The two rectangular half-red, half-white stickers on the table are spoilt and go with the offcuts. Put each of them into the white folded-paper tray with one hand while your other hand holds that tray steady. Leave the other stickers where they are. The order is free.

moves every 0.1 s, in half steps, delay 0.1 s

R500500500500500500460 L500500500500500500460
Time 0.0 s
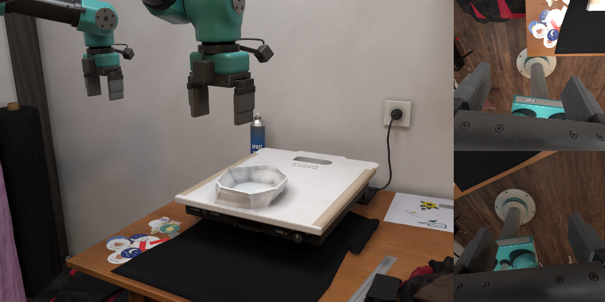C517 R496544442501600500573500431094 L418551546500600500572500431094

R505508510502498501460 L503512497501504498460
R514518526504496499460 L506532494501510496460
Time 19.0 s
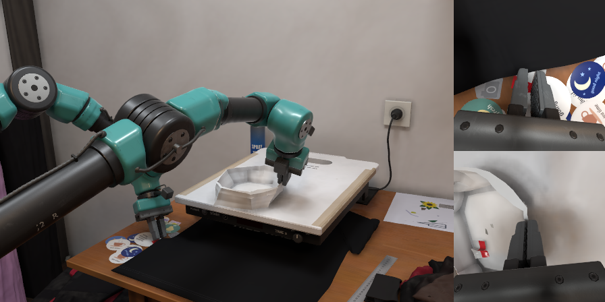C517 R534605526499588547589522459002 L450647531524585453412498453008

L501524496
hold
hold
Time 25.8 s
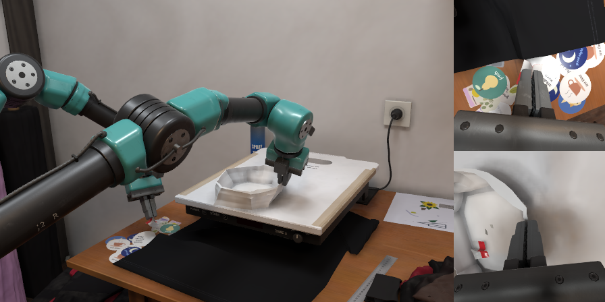C517 R534605526499588547589522459002 L444633539525585454413499451002

L501400503504480506500
L501388503504478506500
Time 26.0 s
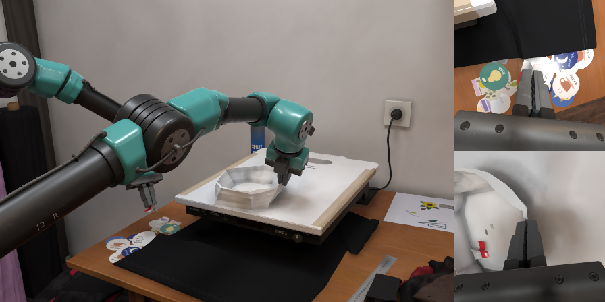C517 R534605526499588547589522459002 L444623539526586457417498445002

L504390501505480504500
L513394498505480504500
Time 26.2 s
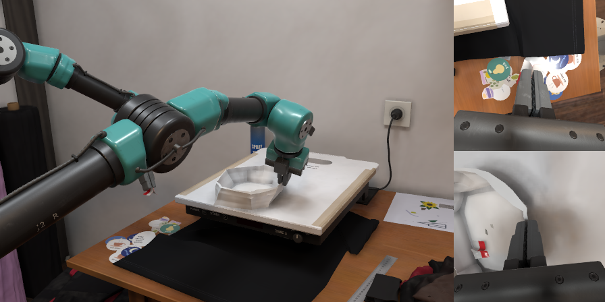C517 R534605526499588547589522459002 L444611540528588461422497438002

L529398491504478506500
L556418486504478506500
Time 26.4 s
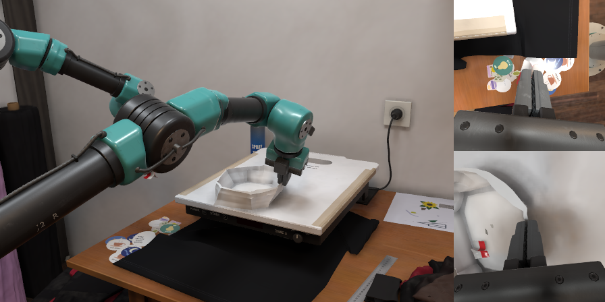C517 R534605526499589547589522459002 L446599539529589465427497432002

L580440478505480504500
L598470472503480503500
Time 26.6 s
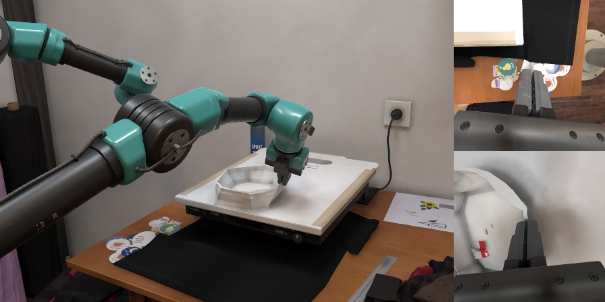C517 R534605526499589547589522459002 L453591537530590469433497426002

L605488470503478503500
L606502471505478504500
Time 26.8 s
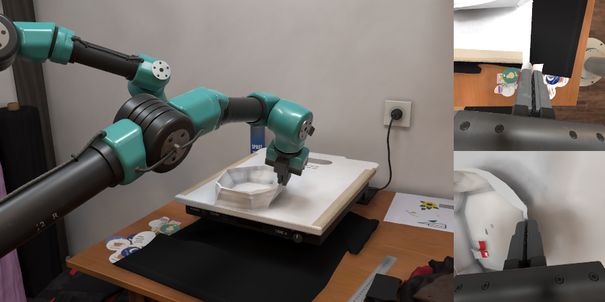C517 R534605526499589547589522459002 L464588534531591473439497421002

L608502471505478504500
L606504471505480504500
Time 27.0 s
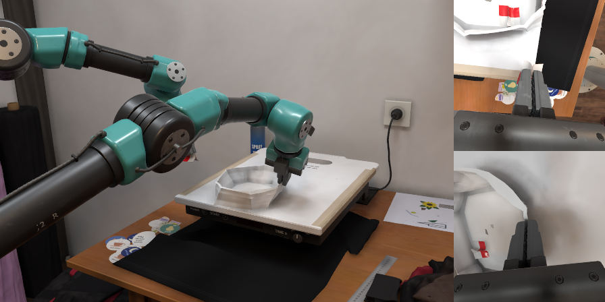C517 R534605526499589547589522459002 L476588531531592477446498416002

L605506470505480504500
L602512471505482504500
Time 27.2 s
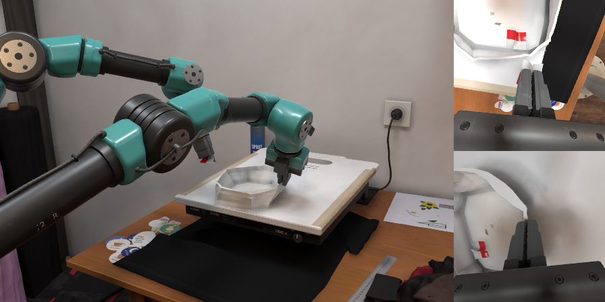C517 R534605526499589547589522459002 L487588527531593481452498412002

L595520473504484501500
L574550478
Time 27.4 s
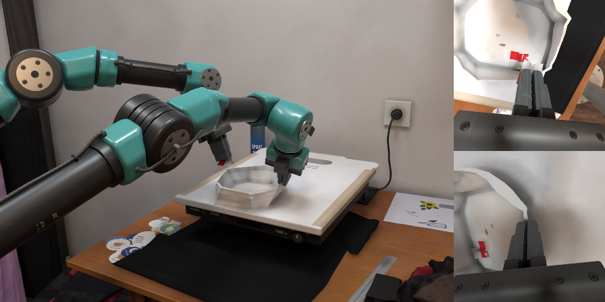C517 R534605526499588547589522459002 L499590524531594485458499409002

L545582487
L524588494500500500500
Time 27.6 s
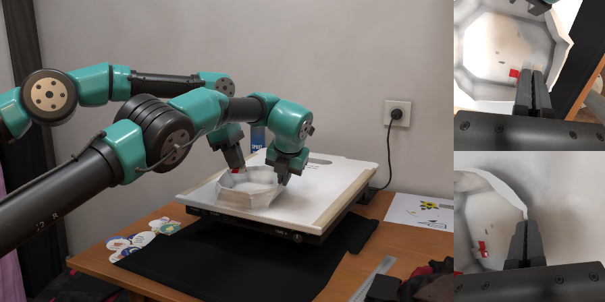C517 R534605526499588547589522459002 L505596522531594486461499408002

L507570498
L500548500
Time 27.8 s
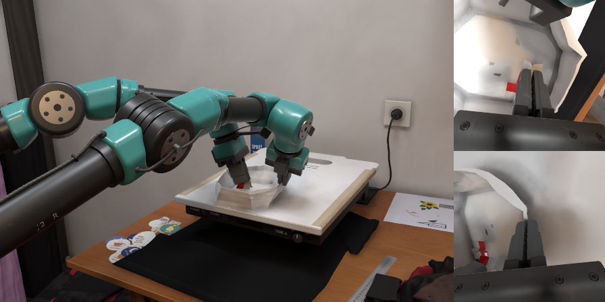C517 R534605526499588547589522459002 L507605521531594486461499408002

L500534500500500500524
L499514502
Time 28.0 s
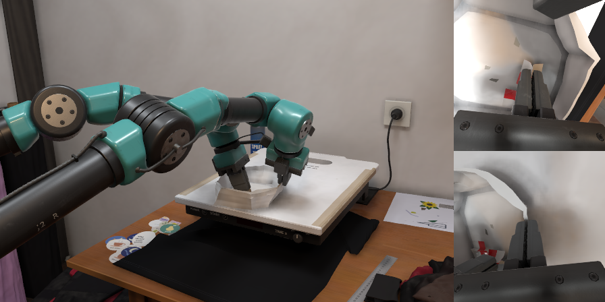C517 R534605526499588547589522459002 L507610521531594486461499408002

hold
hold
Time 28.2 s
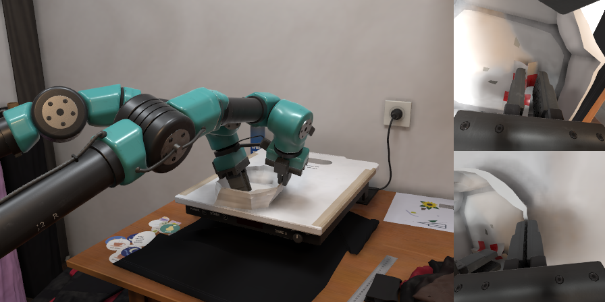C517 R534605526499588547589522459002 L507612521531594486461499408019

hold
hold
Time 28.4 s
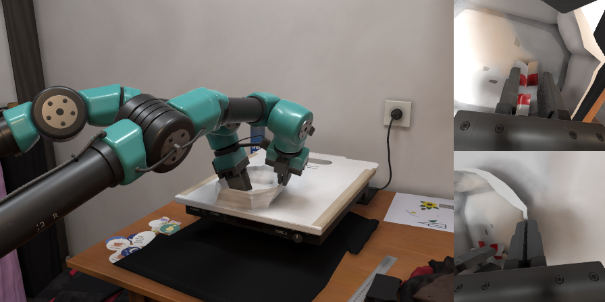C517 R534605526499588547589522459002 L507612521531594486461499408026

L500498500
L500482500
L500462500
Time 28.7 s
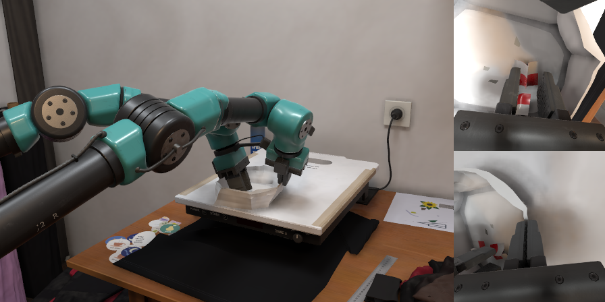C517 R534605526499588547589522459002 L507611521531594486461499408026

L500444500
L500438500
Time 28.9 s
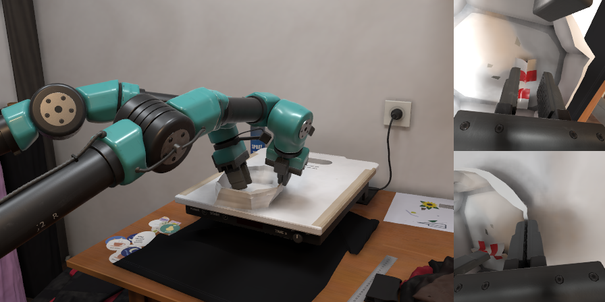C517 R534605526499588547589522459002 L507606521531594486461499408026

L500456500
hold
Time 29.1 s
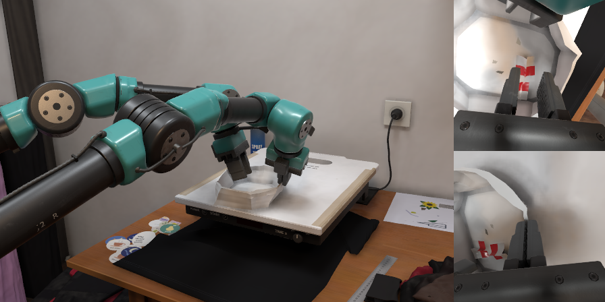C517 R534605526499588547589522459002 L507599521531594486461500408026

L501500498
hold
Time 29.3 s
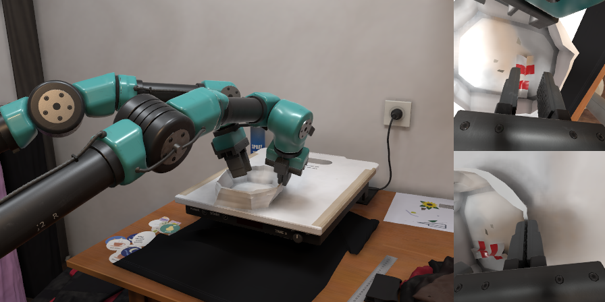C517 R534605526499588547589522459002 L507599521531594486461499408026

R500500500500500500528 L497500501500500500486
L477500504501500498500
